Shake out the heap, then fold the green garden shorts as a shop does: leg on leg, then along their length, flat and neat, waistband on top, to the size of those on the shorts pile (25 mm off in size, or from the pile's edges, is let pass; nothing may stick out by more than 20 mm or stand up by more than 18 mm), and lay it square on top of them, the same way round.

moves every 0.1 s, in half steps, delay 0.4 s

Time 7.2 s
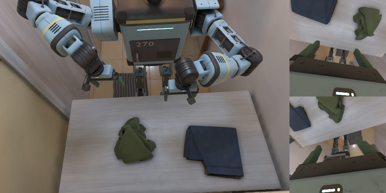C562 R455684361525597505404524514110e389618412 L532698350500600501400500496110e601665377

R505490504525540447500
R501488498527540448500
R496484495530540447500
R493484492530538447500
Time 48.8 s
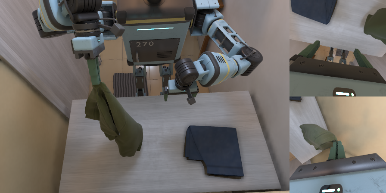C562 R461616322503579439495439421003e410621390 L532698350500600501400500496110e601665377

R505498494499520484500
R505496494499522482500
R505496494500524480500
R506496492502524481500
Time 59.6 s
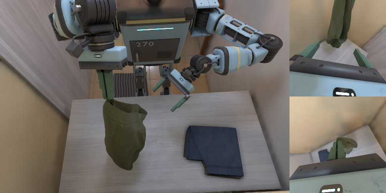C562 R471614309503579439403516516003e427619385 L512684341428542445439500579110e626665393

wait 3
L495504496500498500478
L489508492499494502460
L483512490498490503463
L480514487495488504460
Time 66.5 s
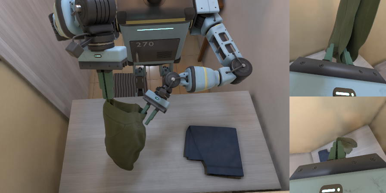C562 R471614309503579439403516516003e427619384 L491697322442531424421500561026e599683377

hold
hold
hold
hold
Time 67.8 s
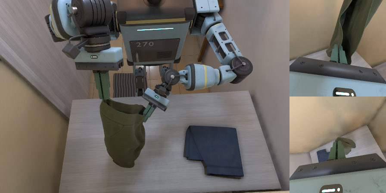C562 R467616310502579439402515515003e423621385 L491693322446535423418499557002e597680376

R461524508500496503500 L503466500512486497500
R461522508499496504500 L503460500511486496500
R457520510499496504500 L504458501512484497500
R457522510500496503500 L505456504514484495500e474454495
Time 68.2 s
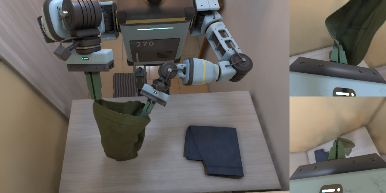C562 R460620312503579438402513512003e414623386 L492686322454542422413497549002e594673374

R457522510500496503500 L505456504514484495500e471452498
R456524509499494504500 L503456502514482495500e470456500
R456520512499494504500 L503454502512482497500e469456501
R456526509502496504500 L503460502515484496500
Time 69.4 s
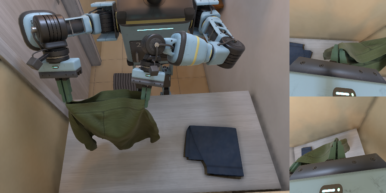C562 R432636318503579439400504501003e388637395 L494659323486568428401496515002e575647374

R470514507 L503468502508490499500
R475512506500498503500 L503472502507490498500
R478512506500498503500 L503476502507490498500
R479512504499498502500 L502480501507492498500
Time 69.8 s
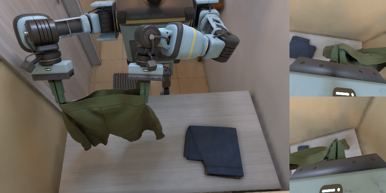C562 R426640319503579439400503498003e382641399 L495652324495574433400498505002e567640376

R488506503 L500488503
hold
hold
hold
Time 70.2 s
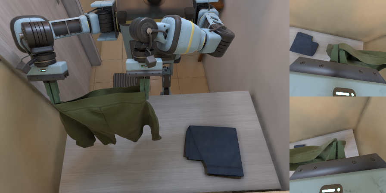C562 R419643321502579439400500496003e378644402 L495645324502578438400500497002e562636378

hold
hold
hold
hold
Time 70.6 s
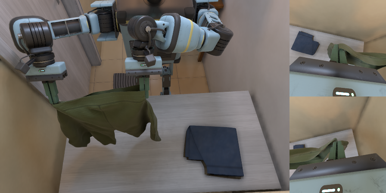C562 R418644321502579439400500496003e377645403 L495644324502579439400500496002e560634379

hold
hold
hold
hold
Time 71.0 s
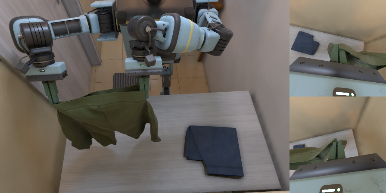C562 R418644321502579439400500496003e377645403 L495644324502579439400500496002e560635379

hold
hold
hold
hold
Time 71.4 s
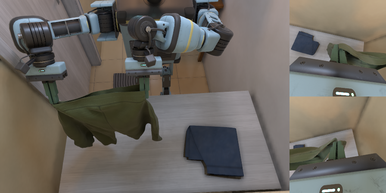C562 R418644321502579439400500496003e377645403 L495644324502579439400500496002e560635379

hold
hold
hold
hold
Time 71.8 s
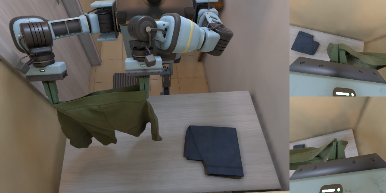C562 R418644321502579439400500496003e377645403 L495644324502579439400500496002e560635379

hold
hold
hold
hold
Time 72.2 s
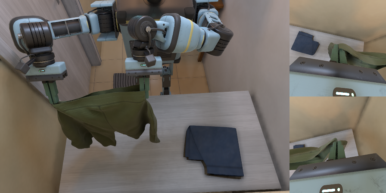C562 R418644321502579439400500496003e377645403 L495644324502579439400500496002e560635379

hold
hold
hold
hold
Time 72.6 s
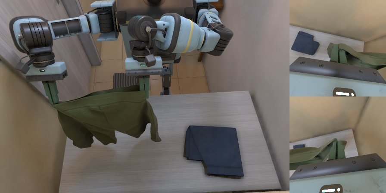C562 R418644321502579439400500496003e377645403 L495644324502579439400500496002e560635379

hold
hold
hold
hold
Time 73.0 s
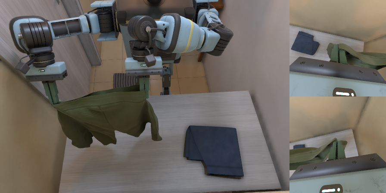C562 R418644321502579439400500496003e377645403 L495644324502579439400500496002e560635379

hold
hold
hold
hold
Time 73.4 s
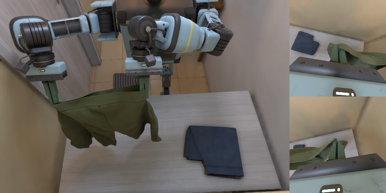C562 R418644321502579439400500496003e377645403 L495644324502579439400500496002e560635379

hold
hold
hold
hold
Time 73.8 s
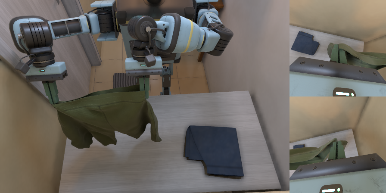C562 R418644321502579439400500496003e377645403 L495644324502579439400500496002e560635379

hold
hold
hold
hold
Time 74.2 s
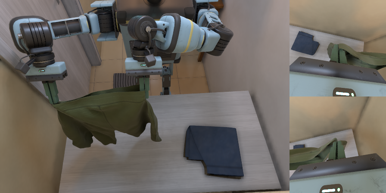C562 R418644321502579439400500496003e377645403 L495644324502579439400500496002e560635379

hold
hold
hold
hold
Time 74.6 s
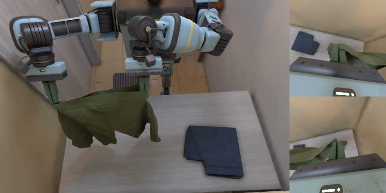C562 R418644321502579439400500496003e377645403 L495644324502579439400500496002e560635379

hold
hold
hold
hold
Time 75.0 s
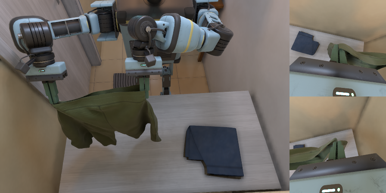C562 R418644321502579439400500496003e377645403 L495644324502579439400500496002e560635379

hold
hold
hold
hold
hold
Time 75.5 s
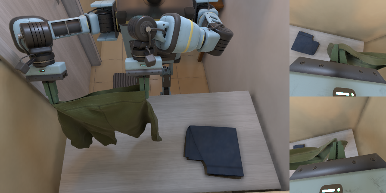C562 R418644321502579439400500496003e377645403 L495644324502579439400500496002e560635379

hold
hold
hold
R503500500 L503500500 B500499500
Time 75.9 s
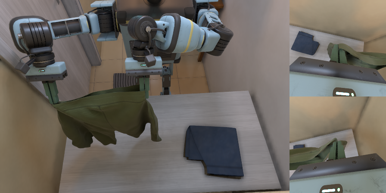C562 R418644321502579439400500496003e377645403 L495644324502579439400500496002e560635379

R506500499 L507500500 B500497500
R507500500 L510500500 B500495500
R509500502 L510498500 B500494500
R512500501 L512498501 B500493500
R517498500 L516498502 B500492500
R520498500 L519500502 B500492499
R520500500 L519500502 B500491499
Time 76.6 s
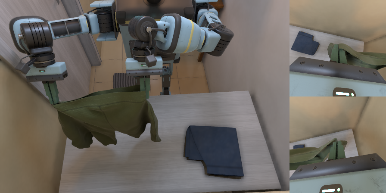C562 R418644321502579439400500496003e376645403 L496644324502579438400500496002e561635379

R519500502 L519500502500498500500 B500490500
R519498502500498500500 L520498500 B500490500
R519498502 L520498500 B500490500
R522500501 L522500501 B500490500
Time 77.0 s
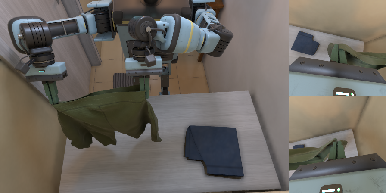C562 R418644321502579439400500496003e374645401 L496644324502579438400500496002e560635378

R522500501 L522500501 B500490500
R519500502 L519500502e520496503 B500491499
R516498502 L516498502 B500492499
R514498501 L514498501 B500493500
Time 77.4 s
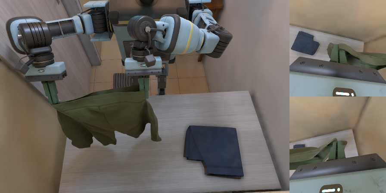C562 R418644321503579439400500496003e371644399 L495644324503579439400500496002e560636377

R513498500e506488499 L513500500 B500494500
R510500500e502494501 L510500500 B500495500
R507500500e501500498 L507498500 B500497500
Re501500498 L503496502 B500498500
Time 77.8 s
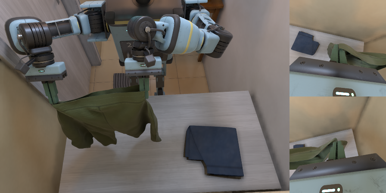C562 R418644321503579439400500496003e369643398 L495644324503579438400500496002e560636377

hold
hold
hold
hold
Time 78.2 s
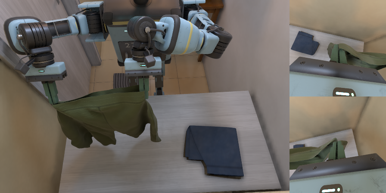C562 R418644321503579439400500496003e368642397 L495644324503579439400500496002e560636377

hold
hold
R500498500
hold
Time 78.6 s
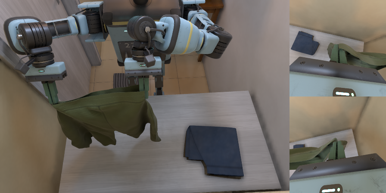C562 R418644321503579439400500496003e367642397 L495644324503579439400500496002e560636377

hold
hold
hold
hold
